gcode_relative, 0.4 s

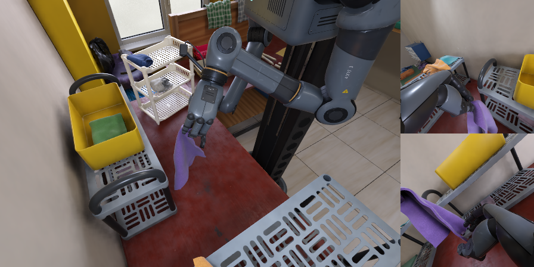R 392 102 168, 19 95 -26, 96 -23 -14, 40, tips 17 19 123, 26 75 125, 6 74 124, -15 75 121. L 425 182 357, 33 -15 -93, -40 -92 0, 0, tips 16 -36 125, 24 -52 125, 6 -53 125, -13 -47 121. Base. Camera 500 534 743, -19 -63 -75, -94 33 -3

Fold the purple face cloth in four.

T1 G91 G1 X8.3 Y21.0 Z-4.5
